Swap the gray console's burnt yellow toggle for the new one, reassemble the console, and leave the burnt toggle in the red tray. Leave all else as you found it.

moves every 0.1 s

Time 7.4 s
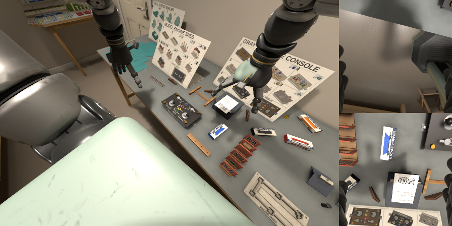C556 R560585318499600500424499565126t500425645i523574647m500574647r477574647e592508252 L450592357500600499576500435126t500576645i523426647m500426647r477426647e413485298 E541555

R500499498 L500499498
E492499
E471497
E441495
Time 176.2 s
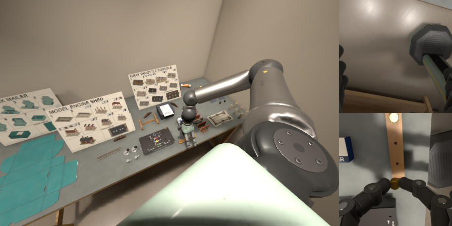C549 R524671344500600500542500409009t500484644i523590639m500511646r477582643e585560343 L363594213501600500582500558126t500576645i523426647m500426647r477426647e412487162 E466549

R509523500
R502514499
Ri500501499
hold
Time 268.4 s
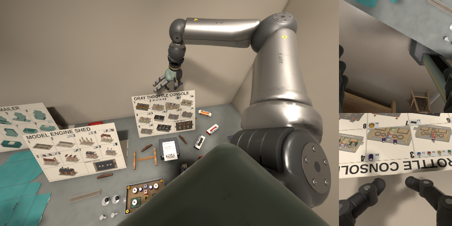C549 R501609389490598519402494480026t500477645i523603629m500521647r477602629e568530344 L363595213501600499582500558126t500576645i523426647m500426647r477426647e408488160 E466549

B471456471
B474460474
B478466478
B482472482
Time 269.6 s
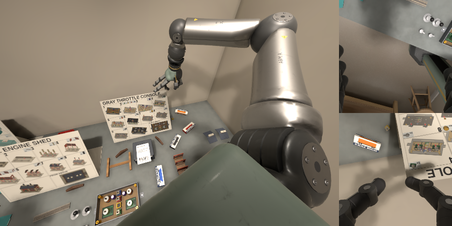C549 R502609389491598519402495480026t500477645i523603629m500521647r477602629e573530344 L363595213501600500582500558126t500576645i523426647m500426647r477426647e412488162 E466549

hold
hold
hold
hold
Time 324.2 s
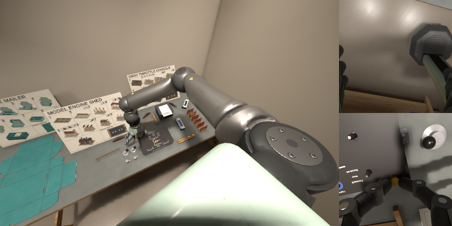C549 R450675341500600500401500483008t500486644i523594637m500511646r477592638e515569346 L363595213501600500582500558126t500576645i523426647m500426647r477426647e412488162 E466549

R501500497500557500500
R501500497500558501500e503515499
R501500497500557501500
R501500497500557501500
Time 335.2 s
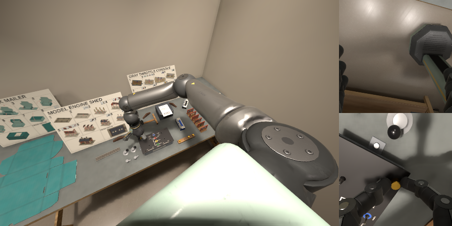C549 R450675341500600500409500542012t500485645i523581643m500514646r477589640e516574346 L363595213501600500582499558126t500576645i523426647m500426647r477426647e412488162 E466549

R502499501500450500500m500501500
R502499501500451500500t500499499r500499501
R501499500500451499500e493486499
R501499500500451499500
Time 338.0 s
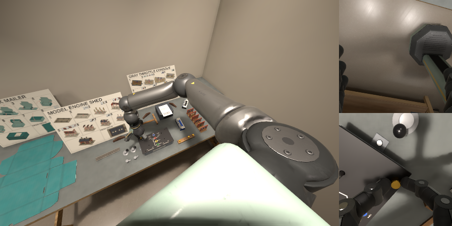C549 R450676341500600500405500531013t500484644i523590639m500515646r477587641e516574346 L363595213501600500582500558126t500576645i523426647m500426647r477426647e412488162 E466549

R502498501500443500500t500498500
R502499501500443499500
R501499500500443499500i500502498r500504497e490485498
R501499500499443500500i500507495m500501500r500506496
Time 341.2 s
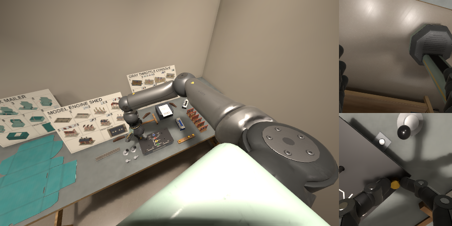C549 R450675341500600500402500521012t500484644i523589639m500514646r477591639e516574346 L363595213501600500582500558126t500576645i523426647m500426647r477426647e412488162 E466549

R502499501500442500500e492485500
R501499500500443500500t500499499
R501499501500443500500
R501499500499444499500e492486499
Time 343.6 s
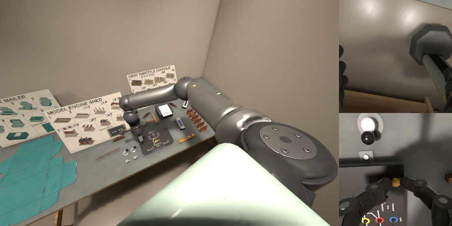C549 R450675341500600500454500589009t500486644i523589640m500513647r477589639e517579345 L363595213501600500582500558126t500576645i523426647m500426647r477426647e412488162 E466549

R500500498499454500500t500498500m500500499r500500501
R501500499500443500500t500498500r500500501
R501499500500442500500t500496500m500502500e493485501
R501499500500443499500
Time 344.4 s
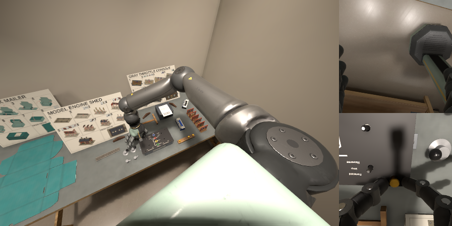C549 R450676341500600500421500439017t500481645i523589640m500516647r477591639e514568346 L363595213501600500582500558126t500576645i523426647m500426647r477426647e412488162 E466549

R501499500500443500500t500501500i500514489m500498500r500512490
R501499500500442499500t500505500m500495500
R502499500500446499500e489485497
R502499500500467500500m500495500
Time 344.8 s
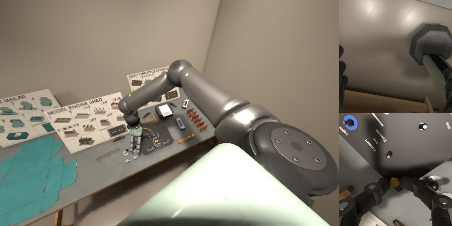C549 R450675341500600500489500401011t500485645i523602630m500513647r477598633e510561345 L363595213501600500582500558126t500576645i523426647m500426647r477426647e412488162 E466549

R501499500500492500500t500501500m500499500
R501499500500523501500t500503498m500494497r500504497
R502500499500547501500t500506497i500497503m500489495r500500499
R502500499500555501500t500508496i500493506m500487494r500496503e504514501
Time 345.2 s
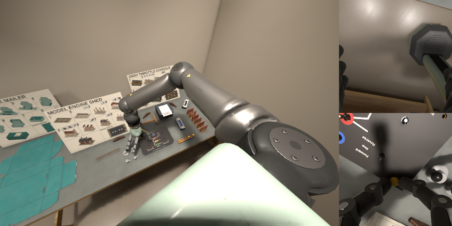C549 R450675341500600500448500415008t500486644i523601631m500511646r477599632e512564346 L363595213501600500582500558126t500576645i523426647m500426647r477426647e412488162 E466549

R502500499500556500500t500506498i500492506m500491496r500494505
R502500499500557500500t500503499i500493505m500494498r500494505
R502501499501558501500t500503499i500497502m500497499r500493505
R502502498501557501500i500495503r500498501e505515500
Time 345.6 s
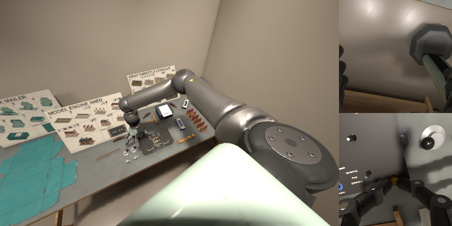C549 R450676341500600500403500474005t500486644i523593636m500509645r477593637e515571346 L363596213501600500582499558126t500576645i523426647m500426647r477426647e411488162 E466549

R502502498500556501500i500495503
R502501498500558501500r500499500
R501501498500557501500r500497502
R501502498500557500500e502512497
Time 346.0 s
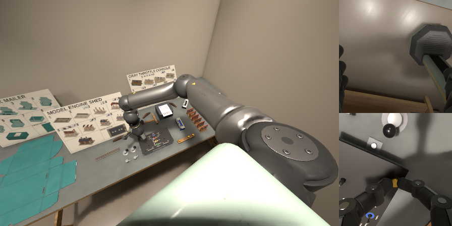C549 R450675341500600500418500557005t500487643i523589639m500509645r477591638e517576346 L363595213501600500582500558126t500576645i523426647m500426647r477426647e412488162 E466549

R502502498500553500500m500496499
R502502498500533500500
Rt500501500
R503502499500501500500m500495499
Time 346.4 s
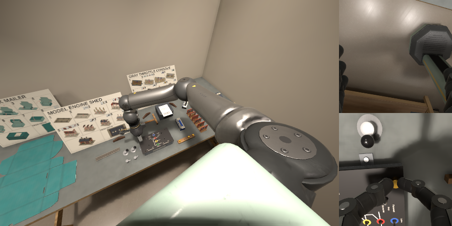C549 R450675341500600500456500590004t500488643i523589639m500510645r477589640e518579345 L363595213501600500582500558126t500576645i523426647m500426647r477426647e412488162 E466549

hold
Rm500497499
Rm500499500
R503502499500496500500t500499500m500501500
R503502499500476500500
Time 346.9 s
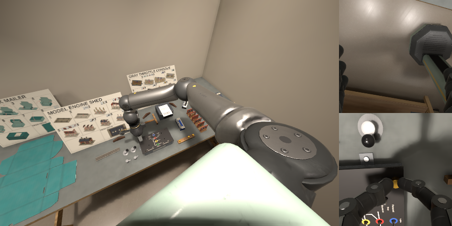C549 R450675341500600500451500587005t500488643i523589639m500510645r477589640e518579345 L363595213501600500582500558126t500576645i523426647m500426647r477426647e412488162 E466549

R503502499499453499500t500498500m500501500
R502501500499443499500t500498500m500502500e494486501
R502501500500441499500t500498501i500514490m500502501r500514490
R501501500500440499500t500502500i500512492m500496499r500511491
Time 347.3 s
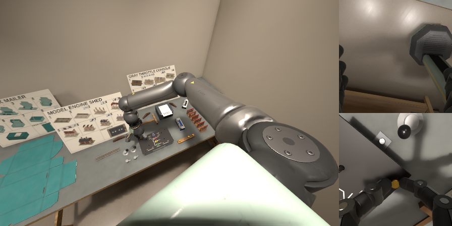C549 R450675341500600500402500520010t500485644i523595635m500513645r477595635e516574346 L363595213501600500582500558126t500576645i523426647m500426647r477426647e412488162 E466549

R501500500499446500500t500504499i500505497m500494498r500505496
R501499501500467500500r500499501
R501500501500492500500m500496499r500499501e496496499
R500500501500523501500r500501499
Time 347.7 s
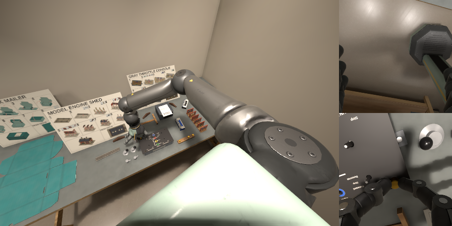C549 R450676341500600500401500486008t500486644i523596635m500511645r477595635e514571346 L363595213501600500582500558126t500576645i523426647m500426647r477426647e411488162 E466549

R500500501501547501500i500499501
R501500501501557501500i500499501e503513499
R502500500500558501500r500498502
R502500500500558501500r500496503
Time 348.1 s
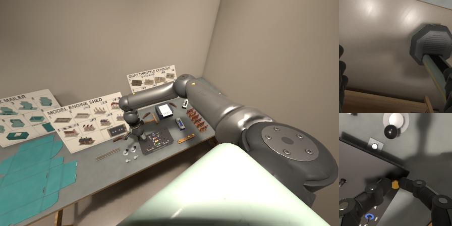C549 R450675341500600500417500555008t500486644i523596635m500511646r477595635e517576346 L363595213501600500582500558126t500576645i523426647m500426647r477426647e412488162 E466549

R502500500501554500500t500503499r500497502
R502501499500534500500t500501500m500498499r500500499
R502500499500509500500t500499500m500499500r500503498
R503500499500478500500t500498500m500500499e497492501
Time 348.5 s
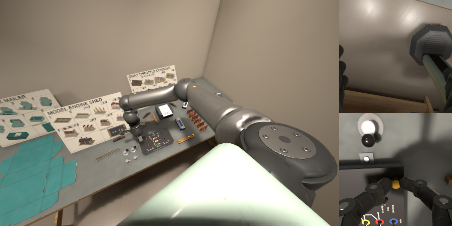C549 R450675341500600500450500587009t500486644i523595635m500513646r477595636e518580345 L363595213501600500582500558126t500576645i523426647m500426647r477426647e412488162 E466549

R502500499500454500500t500497500m500500499
R501500500500444500500
R501500500499442500500
R501499500499443499500m500500501e492486500
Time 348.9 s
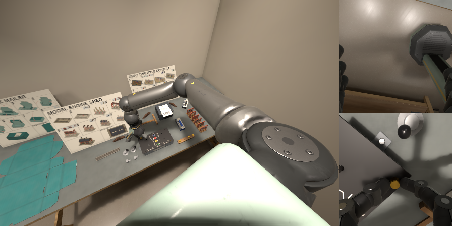C549 R450676341500600500402500521012t500484644i523595635m500513645r477595635e516575346 L363595213501600500582500558126t500576645i523426647m500426647r477426647e412488162 E466549

R501498500500443499500r500500499
R501498500500443500500
R501499500500443500500e494484500
R501499500500443499500m500500499r500501499
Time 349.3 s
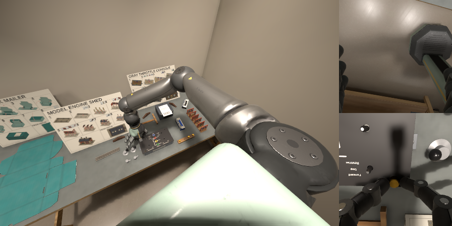C549 R450675341500600500421500439013t500483644i523595635m500513646r477592638e514567346 L363595213501600500582500558126t500576645i523426647m500426647r477426647e412488162 E466549

R501499500500442499500r500501499
R501499501499443499500r500501499e491485497
R501499501499443499500t500498501i500507494m500501501r500512490
R501499500500443500500m500498501
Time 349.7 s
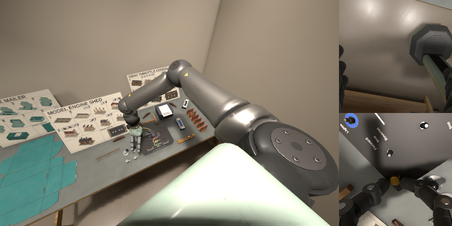C549 R450676341501600500496500400014t500483644i523598634m500514646r477592638e510561345 L363595213501600500582500558126t500576645i523426647m500426647r477426647e412488162 E466549

R502499500500447500500e491484497
R502498500500467500500m500496501
R502499500500492500500t500502500m500497499r500505496
R502500500500522500500t500505498i500499501m500492496r500502498
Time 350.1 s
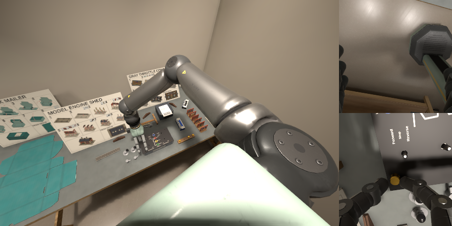C549 R450676341500600500534500406014t500482645i523601631m500513647r477599633e508557344 L363595213501600500582500558126t500576645i523426647m500426647r477426647e412488162 E466549

R501500501500546501500t500508497i500495504m500488494r500498502
R501500500500556501500i500492506m500489495r500494505
R502500500500557501500t500506498i500493506r500493505e505514502
R502500500500558500500t500502500i500494505m500496499r500495503
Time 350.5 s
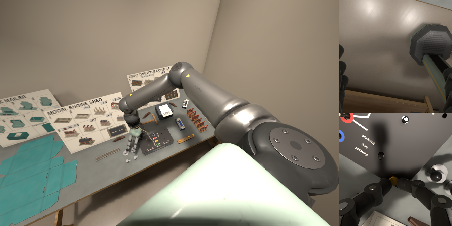C549 R450675341500600500448500414005t500486643i523594636m500509645r477593637e512563346 L363595213501600500582500558126t500576645i523426647m500426647r477426647e412488162 E466549

R502500499500557500500i500495504r500499501
R502501499501556501500i500499501r500498501
R503502498501557501500t500502500i500502498r500497502
R503502498500557500500r500501499e504514499
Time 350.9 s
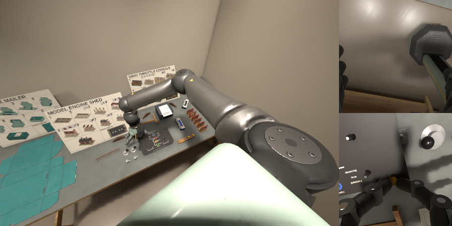C549 R450675341500600501404500474005t500486643i523592638m500508644r477590640e515571346 L363595213501600500582500558126t500576645i523426647m500426647r477426647e412488162 E466549

R502502498500557500500
R502502498500556501500
R502502498500557501500
R502502498500557501500t500503499e503512498
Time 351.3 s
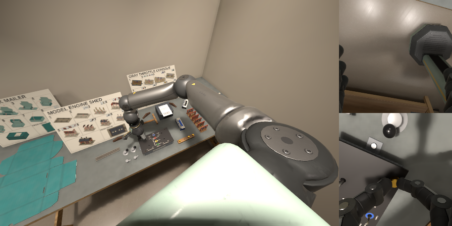C549 R450675341500600500424500565005t500486644i523590640m500509645r477591639e517576346 L363595213501600500582500558126t500576645i523426647m500426647r477426647e412488162 E466549

R502502498500553500500
R503502499500533500500t500502499
R503502499500511500500
hold
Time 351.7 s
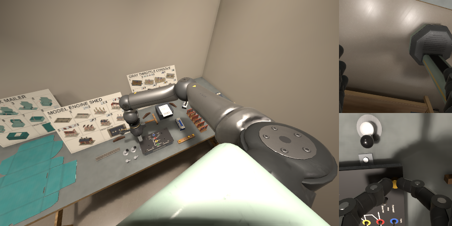C549 R450675341500600500456500590004t500487643i523590640m500509645r477591639e518579345 L363595213501600500582500558126t500576645i523426647m500426647r477426647e412488162 E466549

hold
Rt500501500i500504497r500503498
Ri500502499m500499500r500501499
Rt500499500i500501500m500501500r500501500
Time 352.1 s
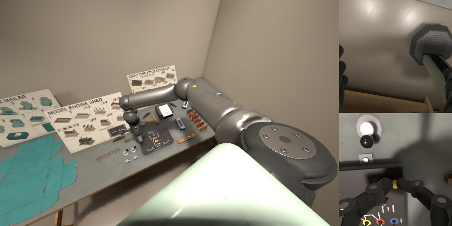C549 R450675341500600500456500590004t500487643i523590639m500509645r477592638e518579345 L363595213501600500582500558126t500576645i523426647m500426647r477426647e412488162 E466549

Rr500499501
Rt500498500m500501500
Rm500501500
Rt500496500m500504500
Rt500494500i500505496m500508501r500504497
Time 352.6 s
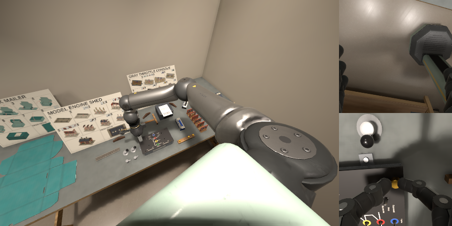C549 R450675341500600500456500590008t500485643i523589640m500511644r477591639e518579345 L363595213501600500582500558126t500576645i523426647m500426647r477426647e412488162 E466549

R503501499t500494501i500506496m500510502r500507494
Ri500511492m500510503
Rt500497501m500505502r500508494
Rt500498501i500506495m500501501r500506495
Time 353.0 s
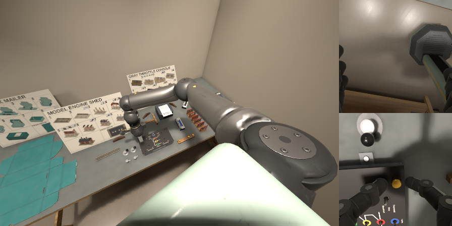C549 R450676341500600500456500590024t500480644i523596635m500521647r477598633e518580345 L363595213501600500582500558126t500576645i523426647m500426647r477426647e412488162 E466549

Ri500504497r500505496
Ri500504497
Ri500507494
R502497499500499500500i500504496
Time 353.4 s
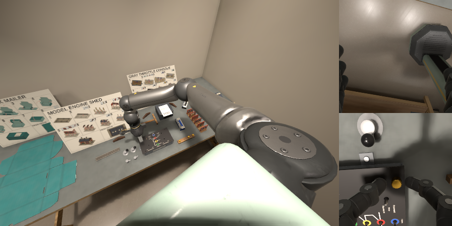C549 R450676341500600500456500590024t500479645i523599632m500520647r477603629e518580345 L363595213501600500582500558126t500576645i523426647m500426647r477426647e412488162 E466549

R508489500500493500500i500503497e505490504
R517481502500484500500e512478509
R532484504500470500500e525477512
R545492505500458500500e536483512
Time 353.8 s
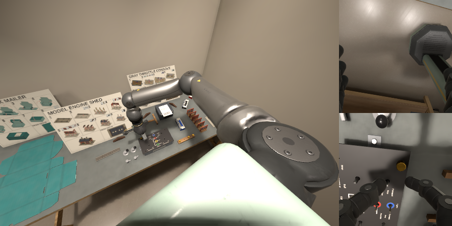C549 R458670342500600501434500576024t500479645i523602629m500520647r477603629e525573349 L363596213501600500582499558126t500576645i523426647m500426647r477426647e412488162 E466549

R550498506499453499500e542487510
R550499506499453499500e541488507
R549499505499452499500e543486505
R549499505499452499500
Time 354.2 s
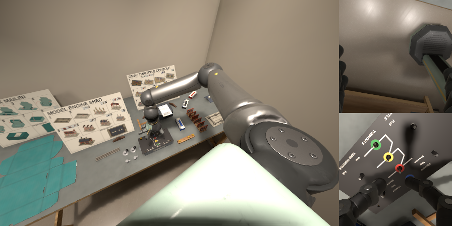C549 R478669344500600501401500513024t500479645i523602629m500520647r477603629e543566352 L363595213501600500582500558126t500576645i523426647m500426647r477426647e411488162 E466549

R550500505499452499500
R549499505499452499500
R550500505499451499500
R549500505499452499500
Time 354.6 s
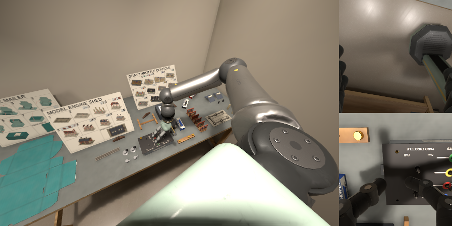C549 R500669347500600500418500443024t500479645i523602629m500520647r477603629e563562351 L363594213501600500582500558126t500576645i523426647m500426647r477426647e412488162 E466549

R549499505499452499500
R549499505499451500500
R550500505499451500500
R550500505500451499500
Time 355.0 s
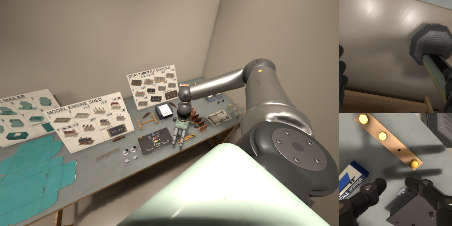C549 R518669349500600499468499405024t500479645i523602629m500520647r477603629e584560344 L363594213501600500582500558126t500576645i523426647m500426647r477426647e412488162 E466549

R548503504500453499500e537497479
R545507504500456499500e532499479
R531514503500468500500e520503486
R517520501500482500500e506507495
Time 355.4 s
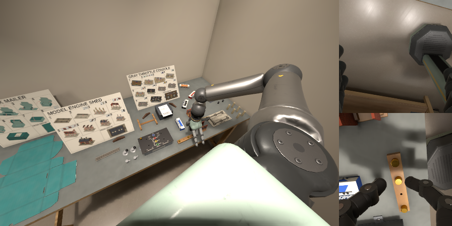C549 R538673352500600500537500407024t500479645i523602629m500520647r477603629e597561336 L363595213501600500582500558126t500576645i523426647m500426647r477426647e410488162 E466549

R507513500500493499500
hold
R500499499500500500500
hold
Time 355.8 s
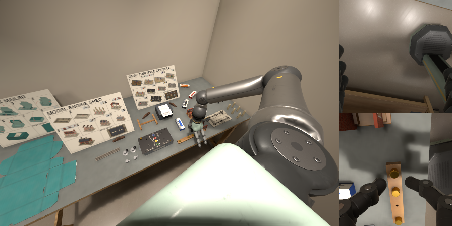C549 R540677352500600500543500410024t500479645i523602629m500520647r477603629e597562336 L363595213501600499582500558126t500576645i523426647m500426647r477426647e411488162 E466549

hold
hold
hold
R499500499
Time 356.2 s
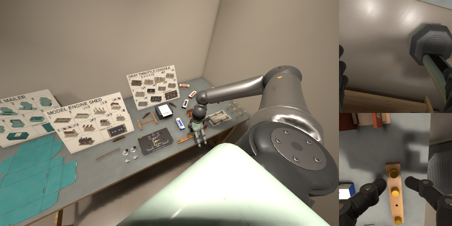C549 R540677352500600500543500410024t500479645i523602629m500520647r477603629e597562336 L363595213501600500582500558126t500576645i523426647m500426647r477426647e411488162 E466549

hold
hold
R500499499
hold
hold
